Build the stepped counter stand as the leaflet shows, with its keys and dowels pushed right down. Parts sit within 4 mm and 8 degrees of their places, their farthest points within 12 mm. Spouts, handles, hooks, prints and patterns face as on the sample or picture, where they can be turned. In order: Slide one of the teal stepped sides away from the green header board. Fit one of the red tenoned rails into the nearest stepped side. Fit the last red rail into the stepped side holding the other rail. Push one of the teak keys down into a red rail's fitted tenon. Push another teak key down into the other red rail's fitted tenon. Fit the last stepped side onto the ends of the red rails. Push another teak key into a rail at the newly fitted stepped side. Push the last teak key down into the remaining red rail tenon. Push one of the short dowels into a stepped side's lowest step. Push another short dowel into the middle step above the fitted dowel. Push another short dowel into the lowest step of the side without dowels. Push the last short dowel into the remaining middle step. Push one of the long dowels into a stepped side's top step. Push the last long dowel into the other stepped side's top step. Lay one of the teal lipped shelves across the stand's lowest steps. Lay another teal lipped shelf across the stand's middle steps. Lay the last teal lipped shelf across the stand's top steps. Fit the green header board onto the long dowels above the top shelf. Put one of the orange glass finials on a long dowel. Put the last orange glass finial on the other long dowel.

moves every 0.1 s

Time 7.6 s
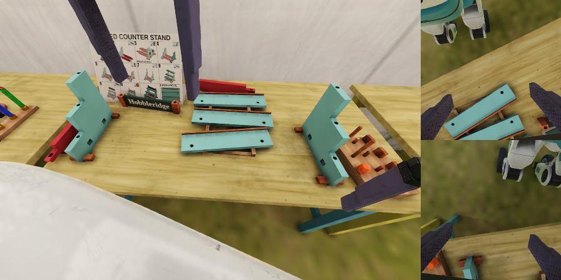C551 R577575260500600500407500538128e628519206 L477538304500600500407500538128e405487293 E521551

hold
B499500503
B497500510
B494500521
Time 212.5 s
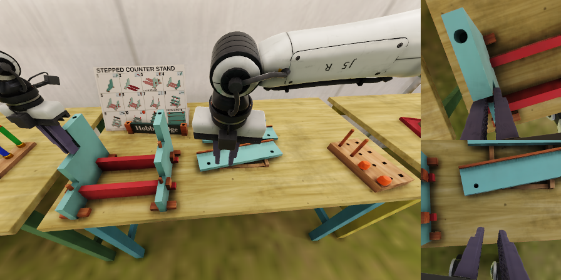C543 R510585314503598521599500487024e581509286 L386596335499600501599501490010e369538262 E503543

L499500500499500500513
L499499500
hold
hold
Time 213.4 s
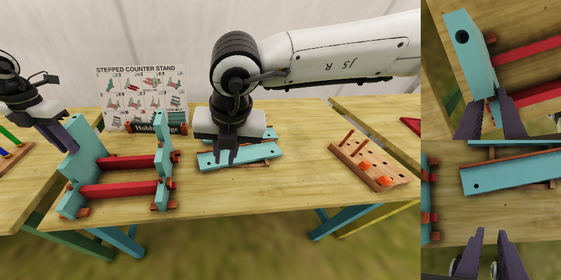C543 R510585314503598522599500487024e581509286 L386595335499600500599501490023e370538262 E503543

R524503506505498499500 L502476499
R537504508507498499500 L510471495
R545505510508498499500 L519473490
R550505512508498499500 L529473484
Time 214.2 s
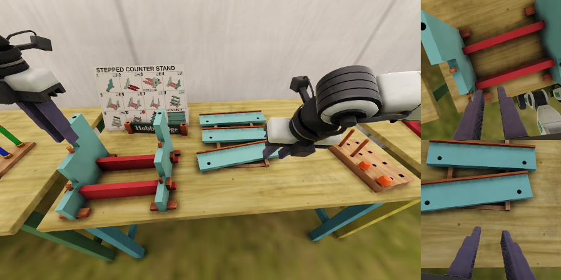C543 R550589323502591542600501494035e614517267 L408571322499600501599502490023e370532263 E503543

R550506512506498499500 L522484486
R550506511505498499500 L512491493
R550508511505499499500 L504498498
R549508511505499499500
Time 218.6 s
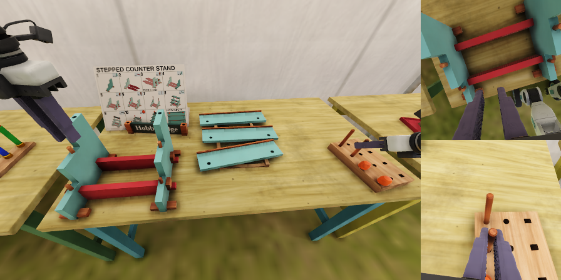C543 R652613354498574567600500503010e633539241 L412568319499600500599501490023e371530264 E503543

hold
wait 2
R500489500
R498478500
R488478499500499500500
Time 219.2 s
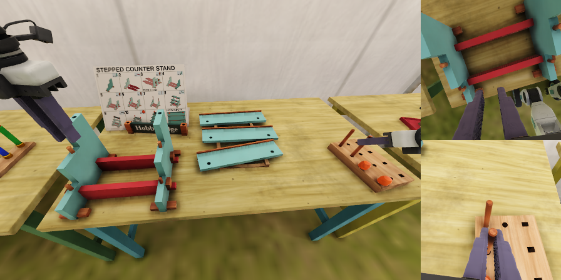C543 R651607354498574567600500503010e633538239 L412568319499600500599501490023e371530264 E503543

R476483499
R463484499500498500500
R453484498
R448484498500498500500
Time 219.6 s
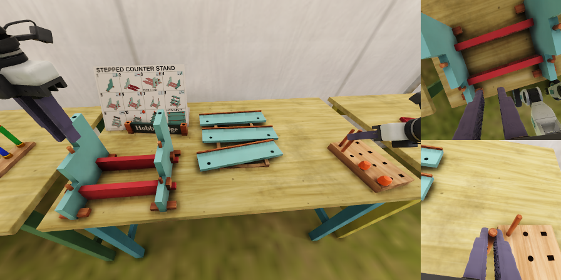C543 R634600354497574567600499505010e634536235 L412568319499600500599501490023e371530264 E503543

R447485498500498501500
R447485498500498501500
R447485498500497500500
R447485499
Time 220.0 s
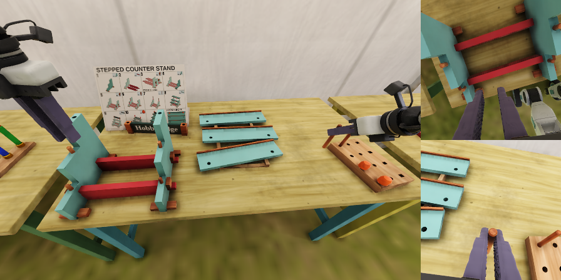C543 R611593353495574567600499509010e634534235 L412568319499600500599501490023e371530264 E503543

R447486498500498501500
R447486498500498501500e494488516
R447486498499497501500e492485519
R447486498499497500500e490486522
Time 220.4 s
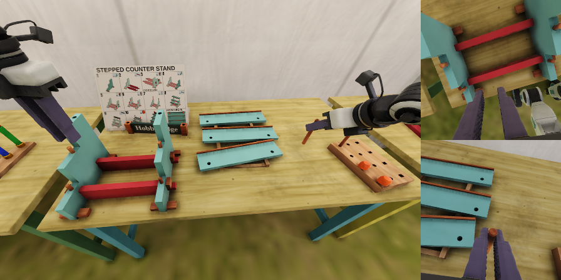C543 R587587353492574566599500512010e632529243 L412568319499600500599501490023e371530264 E503543

R447486499500498500500e488487524
R447486499500498500500e485486527
R446486498500497501500e483485527
R446486498500496501500e480484527
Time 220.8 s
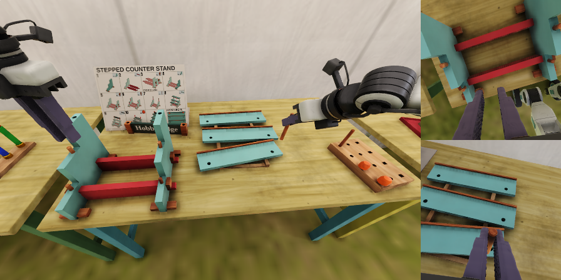C543 R564581352490574566599500515010e625523254 L412568319499600500599501490023e371530264 E503543

R447487498500496500500e477484528
R447487499500497500500e474484528
R447487499500497500500e471484528
R447486498500496501500e469486526
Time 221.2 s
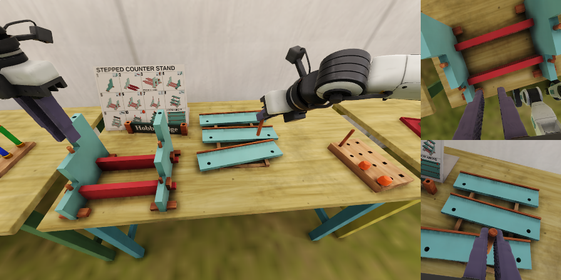C543 R540575352487574565598500520010e614516267 L412568319499600500599501490023e371530264 E503543

R447486498500496501500e468486524
R446487498500495500500e465487523
R446487499501495500500e463488521
R446487499501494500500e463490518
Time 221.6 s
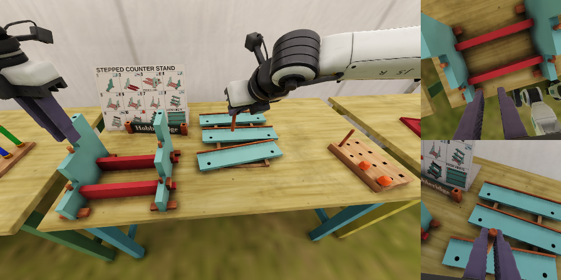C543 R517569352482574565596499527010e599509277 L412568319499600500599501490023e371530264 E503543

R446486499500494501500e463491516
R446486498500493501500
R446486498500492500500
R446487499500491500500
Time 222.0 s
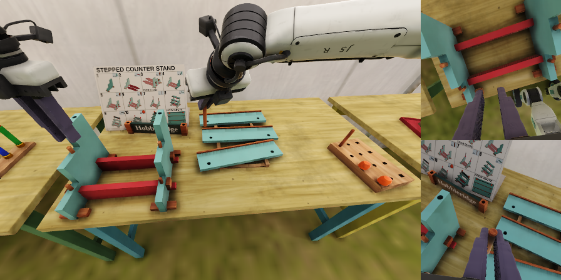C543 R493563352476575562593500537010e582506284 L412568319499600500599501490023e371530264 E503543

R446487499500491501500
R447487498501490501500
R449487498501489501500e464498504
R458489498501490500500e471500502
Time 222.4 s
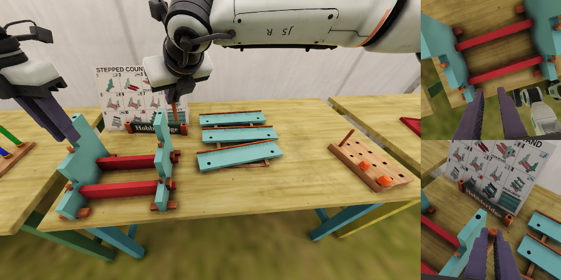C543 R470558351466575557586500551010e565506288 L412568319499600500599501490023e371530264 E503543

R470491499501492500500e480503502
R485496499500495501500
R496499500
R500500500
